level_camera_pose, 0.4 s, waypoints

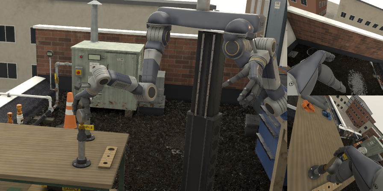R -255 550 1508, -1 100 0, -72 -1 70, 68, tips 16 6 125, 24 89 126, 7 89 126, -10 43 56, -22 41 51. L 333 315 1175, -75 66 -8, -27 -20 94, 96, tips 15 12 123, 21 -106 124, 4 -106 125, -13 -107 122, -28 -104 102. Base. Camera 803, 2 28 96, 100 -5 0
R436638627499600500428499570068t500500500i500500500m500500500r500500500l500500500 L583579544425566492473480594096t500500500i500500500m500500500r500500500l500500500 B500500500

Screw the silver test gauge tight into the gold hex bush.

R436638627500600500400500501076t499496500i500503500m500504500r500497508l500498504
